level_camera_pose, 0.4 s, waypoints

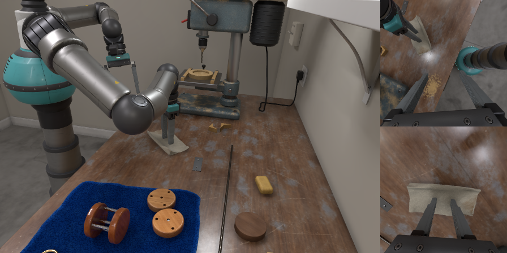R -60 453 779, 0 100 0, -55 0 84, 35. L -229 337 909, 19 95 -24, -95 13 -28, 80. Camera 466, 2 46 89, 100 -4 0
R485613445500600500445500584035 L443584477519595476405513472080

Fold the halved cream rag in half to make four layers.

R485614444500600500445500584032 L443584477519595476405512472080
